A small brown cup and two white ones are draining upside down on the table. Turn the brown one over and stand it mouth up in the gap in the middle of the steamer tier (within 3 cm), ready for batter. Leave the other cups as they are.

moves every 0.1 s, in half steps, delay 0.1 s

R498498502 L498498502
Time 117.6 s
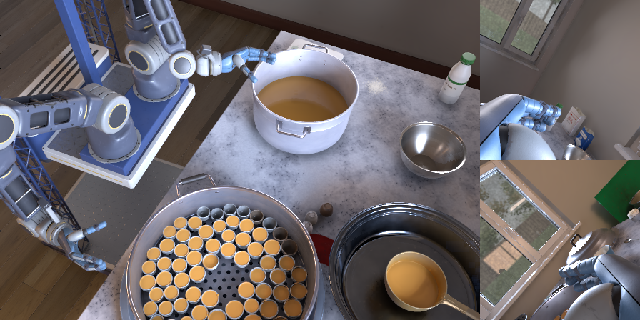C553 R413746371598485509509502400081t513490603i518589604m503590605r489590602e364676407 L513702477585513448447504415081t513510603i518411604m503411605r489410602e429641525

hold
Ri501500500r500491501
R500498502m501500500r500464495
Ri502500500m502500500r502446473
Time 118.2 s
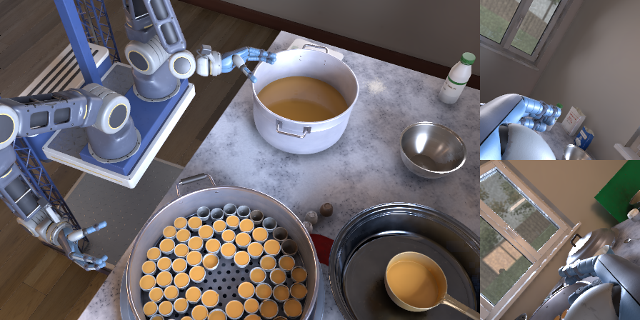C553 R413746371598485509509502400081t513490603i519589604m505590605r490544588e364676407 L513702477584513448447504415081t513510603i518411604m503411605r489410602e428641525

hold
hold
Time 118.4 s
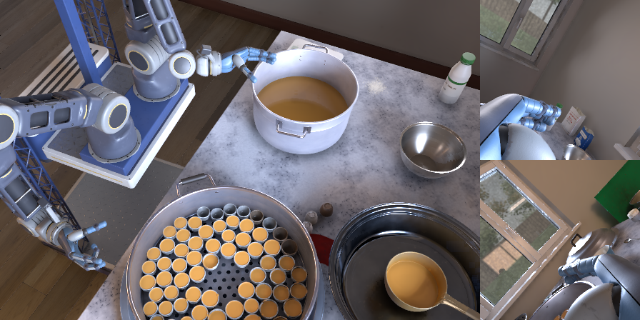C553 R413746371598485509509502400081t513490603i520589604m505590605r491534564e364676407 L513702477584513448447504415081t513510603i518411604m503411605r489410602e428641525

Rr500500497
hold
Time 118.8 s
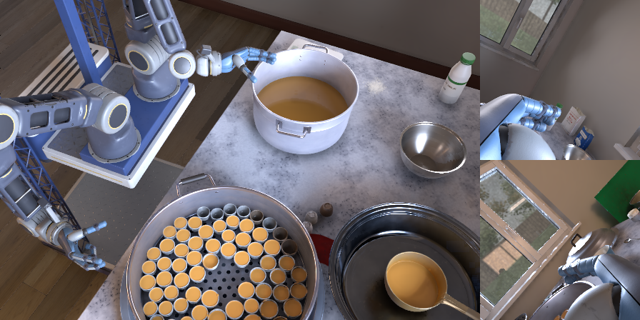C553 R413746371598485509509502400081t513489603i520589604m505590605r491534556e364676407 L513702477584513448447504415081t513510603i518411604m503411605r489410602e428641525

Li502500500m502500500r502554473
Lr502545457
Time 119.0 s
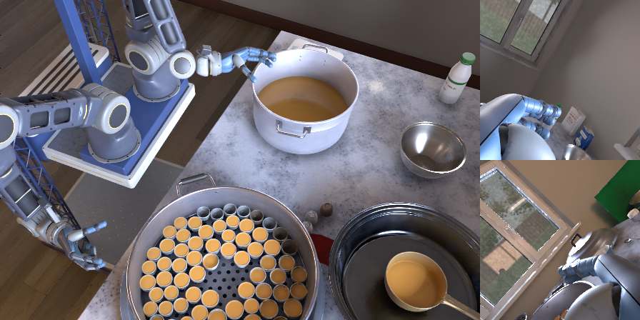C553 R413746371598485509509502400081t513489603i520589604m505590605r491534556e364676407 L513702477584513448447504415081t513510603i519411604m504411605r489445597e428641525

Lr502522461
hold
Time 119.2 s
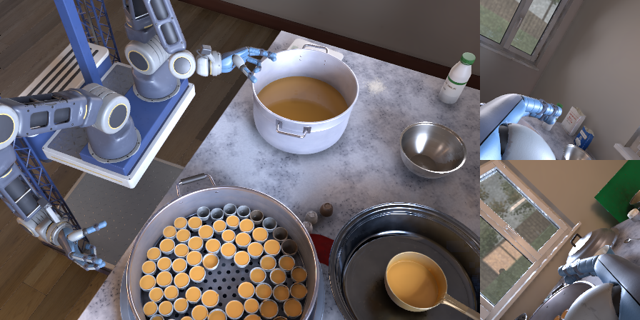C553 R413746371598485509509502400081t513489603i520589604m505590605r491534556e364676407 L513702477584513448447504415081t513510603i520411604m505411605r491467565e428641525

hold
L500500502r500499496
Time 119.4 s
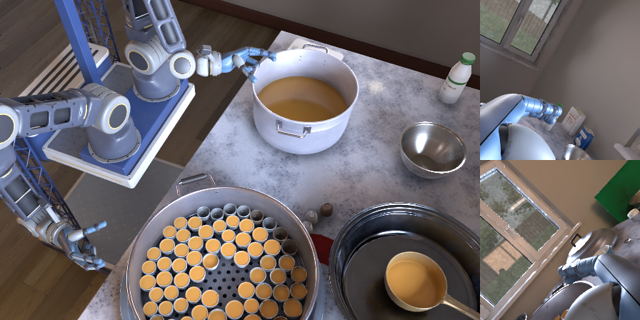C553 R413746371598485509509502400081t513489603i520589604m505590605r491534556e364676407 L513702477584513448447504415081t513511603i520411604m505411605r491467559e428641525

L505506495506504499500
L510512485512508500500
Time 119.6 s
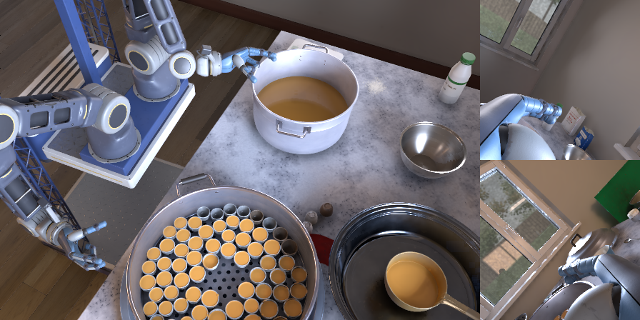C553 R413746371598485509509502400081t513489603i520589604m505590605r491534556e364676407 L514703477584513447446506416081t513511603i520411604m505411605r491466557e430641524

L516518476518510501500
L519522470522514501500
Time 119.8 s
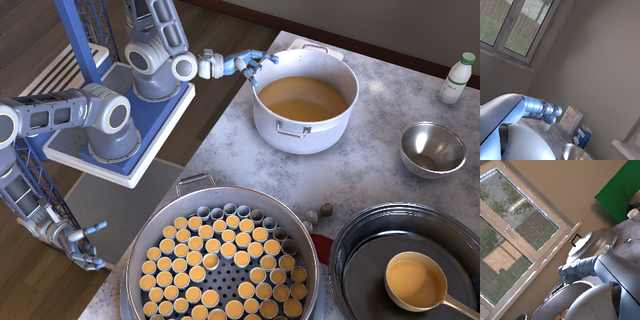C553 R413746371598485509509502400081t513489603i520589604m505590605r491534556e364676407 L515704475582516446444510418081t513511603i520411604m505411605r491466556e431641523

L521528465526518500500
L524530461528520500500
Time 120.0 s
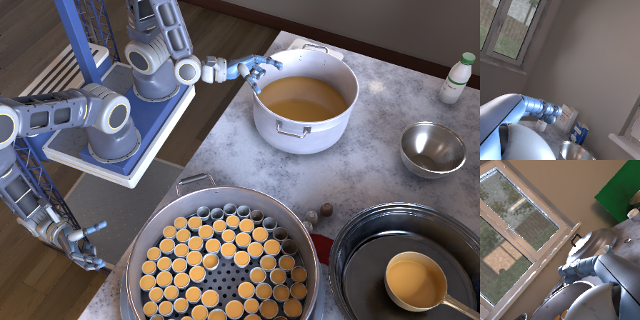C553 R413746371598485509509502400081t513489603i520589604m505590605r491534556e364676407 L517708470578523442438519424081t513511603i520411604m505411605r491466556e437642520

L526530459530520500500
L526530459532518501500
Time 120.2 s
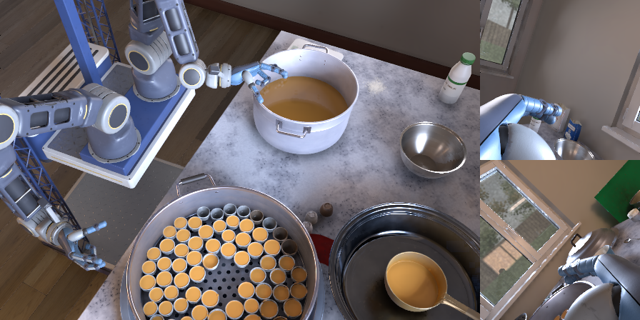C553 R413746371598485509509502400081t513489603i520589604m505590605r491534556e364676407 L520712465574529439433527431081t513511603i520411604m505411605r491466556e442643518

L524530459530520500500
L524530459530520500500
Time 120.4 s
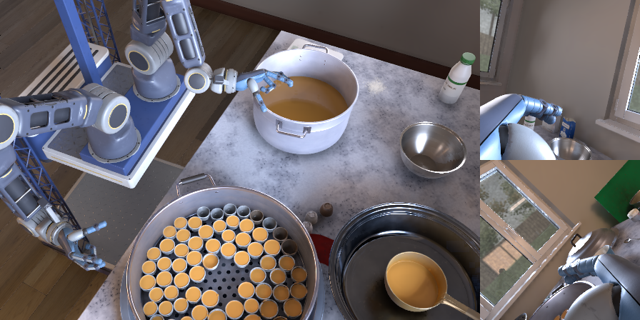C553 R413746371598485509509502400081t513489603i520589604m505590605r491534556e364676407 L522715462571535439429533437081t513511603i520411604m505411605r491466556e445644517

L524530459530520500500
L524530459530520500500
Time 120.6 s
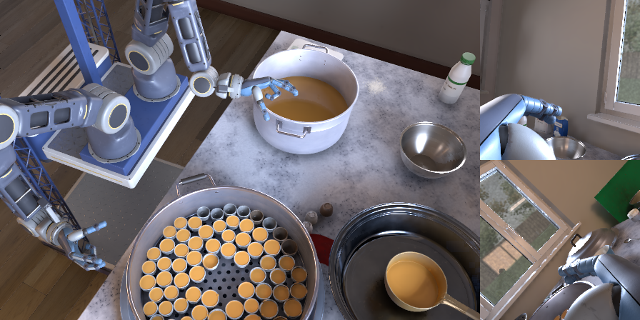C553 R413746371598485509509502400081t513489603i520589604m505590605r491534556e364676407 L525718457566542438425539447081t513511603i520411604m505411605r491466556e449645515

L524532459530520500500
L524532459530520500500
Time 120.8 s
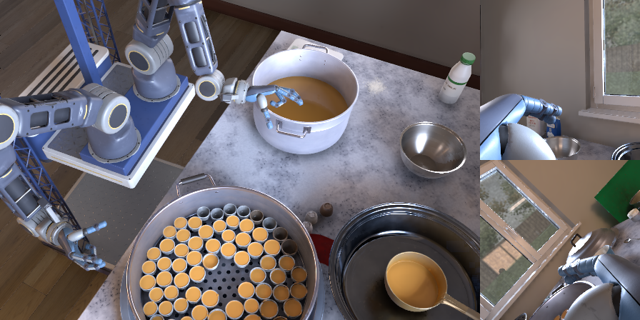C553 R413746371598485509509502400081t513489603i520589604m505590605r491534556e364676407 L528722452561550438421545457081t513511603i520411604m505411605r491466556e453647513

L524532459530520500500
L524532461530518500500
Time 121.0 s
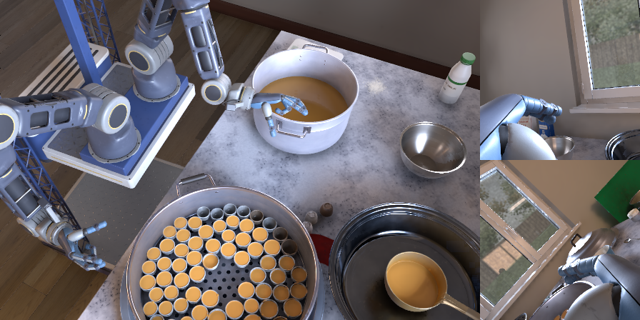C553 R414746371598485509509502400081t513489603i520589604m505590605r491534556e364676407 L530726448557557440419549469081t513511603i520411604m505411605r491466556e457649511

L526534463530518500500
L526534463530520500500
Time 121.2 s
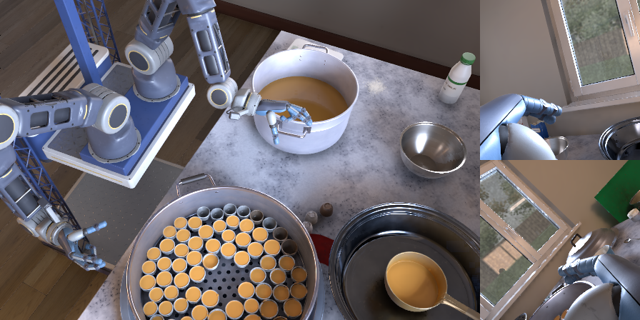C553 R414746371598485509509502400081t513489603i520589604m505590605r491534556e364676407 L534731442552565445416552483081t513511603i520411604m505411605r491466556e462652508

L526536463530520500500
L526536463530520500500
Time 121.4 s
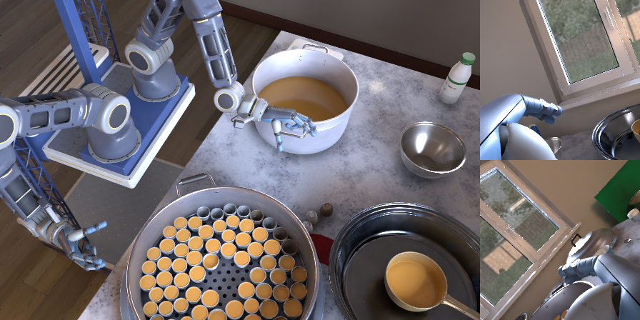C553 R414746371598485509509502400081t513489603i520589604m505590605r491534556e364676407 L537736438548571449415553495081t513511603i520411604m505411605r491466556e465654506

L525538465532520501500
L525540467530520500500
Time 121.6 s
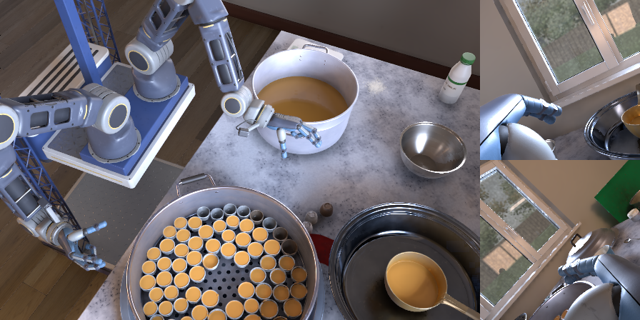C553 R414746371598485509509502400081t513489603i520589604m505590605r491534556e364676407 L539739435545576453415553505081t513511603i520411604m505411605r491466556e467655505

L525542471530520500500
L524544473530518500500
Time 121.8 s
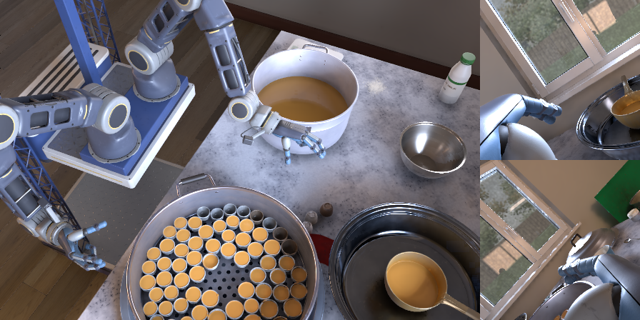C553 R414746371598485509509502400081t513489603i520589604m505590605r491534556e364676407 L542744432541581458416552517081t513511603i520411604m505411605r491466556e470658502

L524544475530518500500
L524546477530520500500
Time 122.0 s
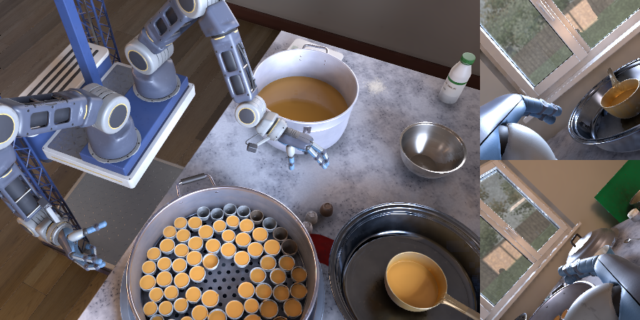C553 R414746371598485509509502400081t513489603i520589604m505590605r491534556e364676407 L545750429538587467418548532081t513511603i520411604m505411605r491466556e474663498

L523548479530520500500
L523550483530520500500
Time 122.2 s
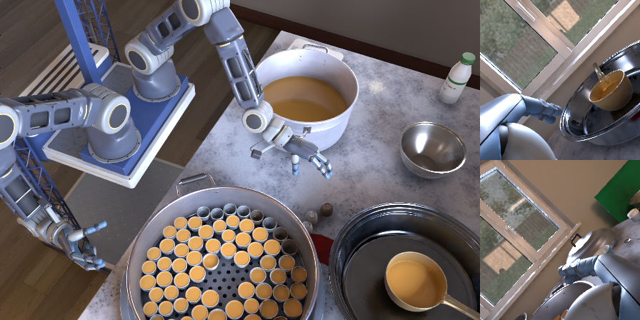C553 R414746371598485509509502400081t513489603i520589604m505590605r491534556e364676407 L547755427536589473420544540081t513511603i520411604m505411605r491466556e475664496

L522552487530520500500
L521552493530518500500
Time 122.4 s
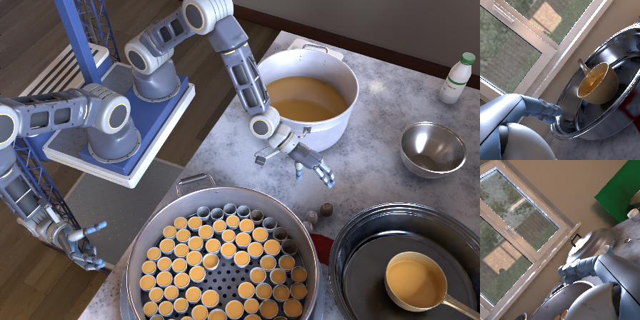C553 R414746371598485509509502400081t513489603i520589604m505590605r491534556e364676407 L550762425534593483424538554081t513511603i520411604m505411605r491466556e478670491

L521554497530518500500
L520554501530520500500
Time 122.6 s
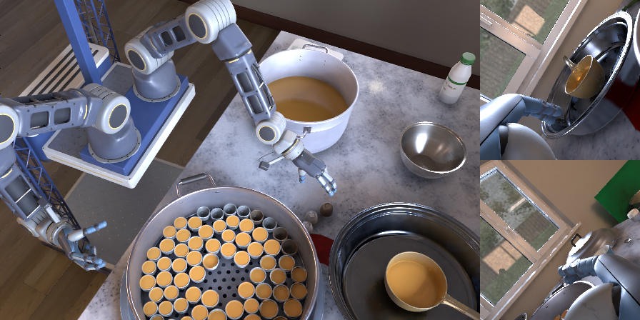C553 R413746371598485509509502400081t513489603i520589604m505590605r491534556e364676407 L552766425533594489427532560081t513511603i520411604m505411605r491466556e479672489

L518550503528518500500
L514544502526516500500
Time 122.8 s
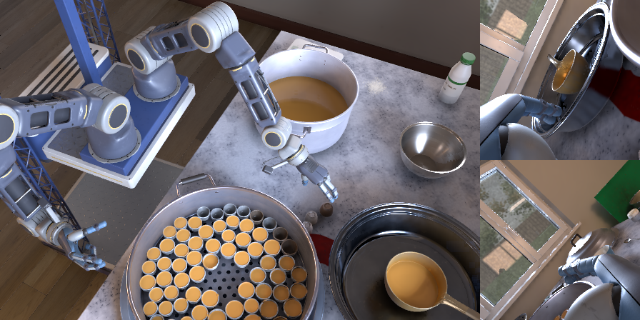C553 R413746371598485509509502400081t513489603i520589604m505590605r491534556e364676407 L554772425532595498432525569081t513511603i520411604m505411605r491466556e481676485

L512536502520514499500
L510530503516510500500
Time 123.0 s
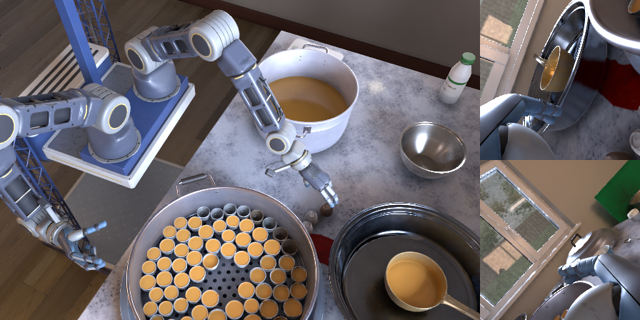C553 R413746371598485509509502400081t513489603i520589604m505590605r491534556e364676407 L556777425532595505436518575081t513511603i520411604m505411605r491466556e481679482

L506516503508506499500
hold
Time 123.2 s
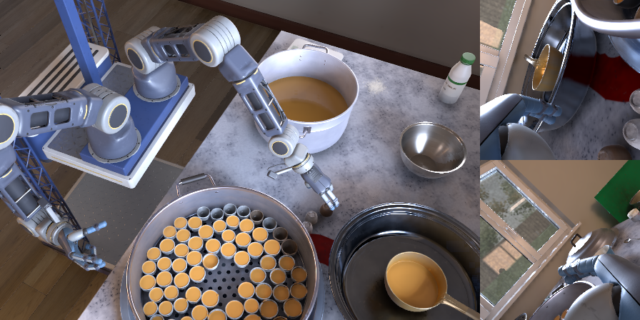C553 R414746371598485509509502400081t513489603i520589604m505590605r491534556e364676407 L557781425533594508439514578081t513511603i520411604m505411605r491466556e482683479

L500498502500500500500
hold
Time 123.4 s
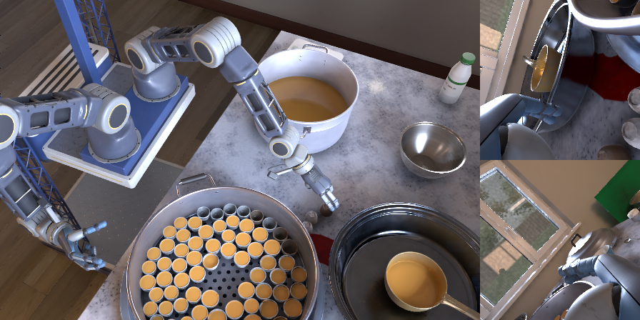C553 R413746371598485509509502400081t513489603i520589604m505590605r491534556e364676407 L557781425533594509439514578081t513511603i520411604m505411605r491466556e482683479

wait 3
L497496504
hold
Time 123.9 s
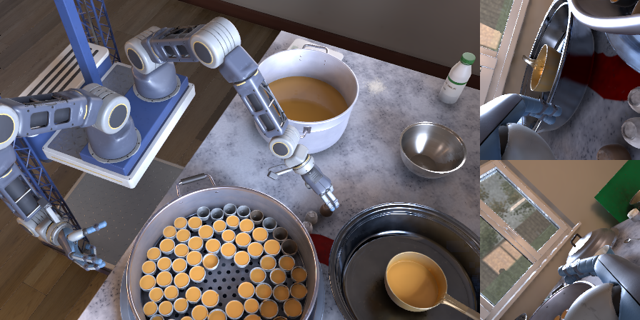C553 R413746371598485509509502400081t513489603i520589604m505590605r491534556e364676407 L557781425532594509439514578081t513511603i520411604m505411605r491466556e482683479

hold
hold
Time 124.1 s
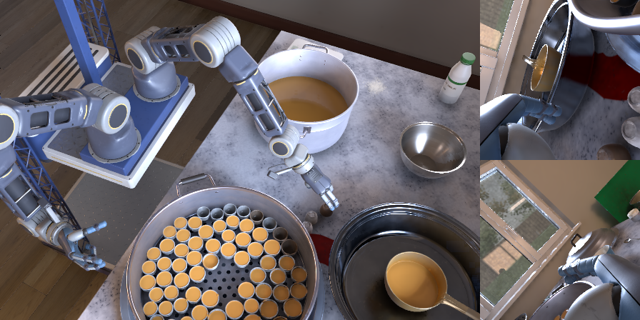C553 R413746371598485509509502400081t513489603i520589604m505590605r491534556e364676407 L557780426532594509439514578081t513511603i520411604m505411605r491466556e482682480

L503514505t500489501i500514501m500512500
L511534508t500488501
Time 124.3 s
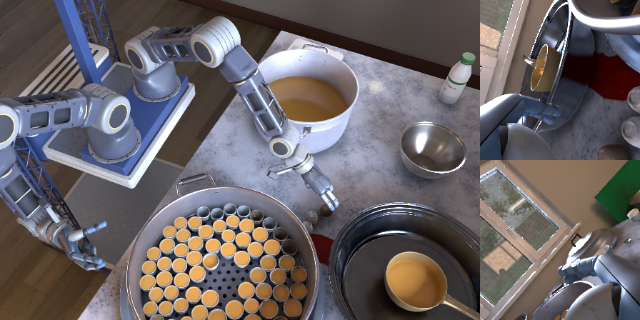C553 R413746371598485509509502400081t513489603i520589604m505590605r491534556e364676407 L557781426532594509439514578081t513509604i520414605m505413605r491466556e483683480

L519554511t500487501i500512500m500512500
L521562509t500495501i500499500m500501500r500500499
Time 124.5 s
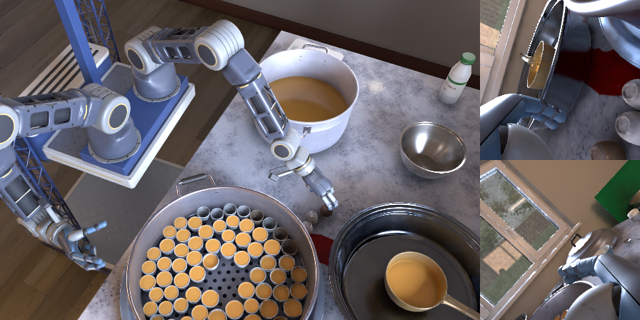C553 R414746371598485509509502400081t513489603i520589604m505590605r491534556e364676407 L559785427533594509439514578066t513501605i520424606m505421605r491466556e484685480

L521560509t501482499i500507500m500508499r500500498
L517552507t500495500i500503500m500503500r500500499
